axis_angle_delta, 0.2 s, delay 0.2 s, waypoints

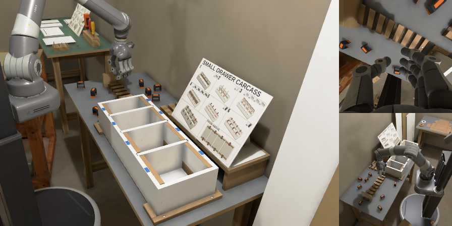R 542 4 191, -1 12 -99, 9 -99 -12, 23, tips 0 -24 176, 30 22 178, 0 22 178, -30 22 178. Base. Camera -378 -1221 835, 64 58 -50, 69 -72 5

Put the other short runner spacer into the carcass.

position: 5.1 9.1 -1.0; rotation: -0.14 -0.03 -0.99 5.1; gripper: 2.4; thumb: 0.0 0.0 0.0; index: 0.0 0.0 0.0; middle: 0.0 0.1 0.0; ring: 0.0 0.1 0.0
base: -0.1 0.0 0.0
